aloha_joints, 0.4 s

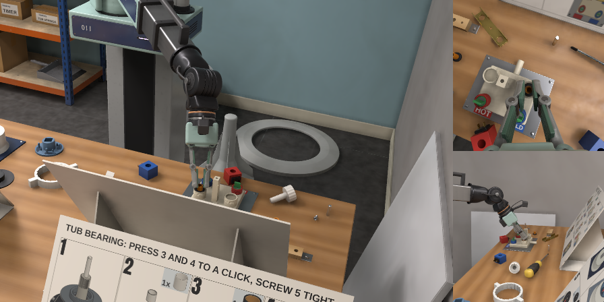R joints -44 79 78 94 -16 -48 -151, 614 476 61, 51 21 -84, 38 -93 0, 12. Torso joints 663. Base. Camera 1582 765 752, -83 -20 -51, -28 96 8
[-0.763, 1.376, 0.078, 0.094, -0.275, -0.846, -2.639, 0.13, 0.663, 0.000, 0.000, 0.000]

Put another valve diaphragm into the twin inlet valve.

[-0.763, 1.388, 0.078, 0.093, -0.272, -0.857, -2.643, 0.28, 0.663, 0.000, 0.000, 0.000]
